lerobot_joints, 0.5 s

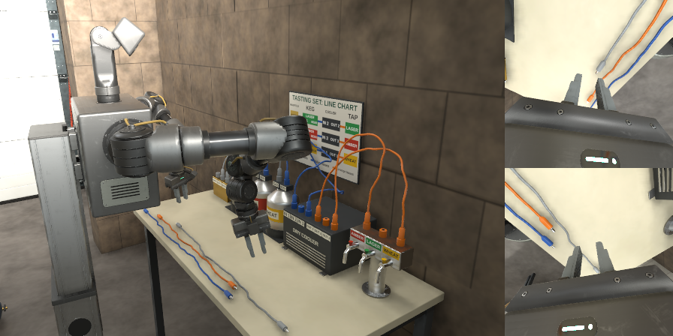R joints 93 15 -123 123 -71 -23 119, 420 -177 143, 19 -12 -98, 96 -20 21, 27. L joints 88 60 -122 135 -71 -32 95, 338 394 135, 12 13 -99, -91 -37 -16, 27. Torso joints 850. Base. Camera -73 -1210 785, 40 86 -30, 90 -43 -2
{"right_j1.pos": 92.9, "right_j2.pos": 15.1, "right_j3.pos": -122.8, "right_j4.pos": 123.3, "right_j5.pos": -70.9, "right_j6.pos": -23.1, "right_j7.pos": 119.1, "right_grip.pos": 25, "left_j1.pos": 87.8, "left_j2.pos": 59.7, "left_j3.pos": -121.5, "left_j4.pos": 134.8, "left_j5.pos": -71.1, "left_j6.pos": -32.4, "left_j7.pos": 95.3, "left_grip.pos": 25, "t1.pos": 850.0, "forward.pos": 0.0, "left.pos": 0.0, "turn_left.pos": 0.0}

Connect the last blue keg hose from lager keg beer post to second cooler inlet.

{"right_j1.pos": 89.7, "right_j2.pos": -2.6, "right_j3.pos": -129.4, "right_j4.pos": 121.3, "right_j5.pos": -74.2, "right_j6.pos": -16.2, "right_j7.pos": 127.5, "right_grip.pos": 25, "left_j1.pos": 84.7, "left_j2.pos": 74.6, "left_j3.pos": -126.7, "left_j4.pos": 128.9, "left_j5.pos": -70.9, "left_j6.pos": -37.7, "left_j7.pos": 70.5, "left_grip.pos": 25, "t1.pos": 850.3, "forward.pos": -0.2, "left.pos": 0.0, "turn_left.pos": 0.0}
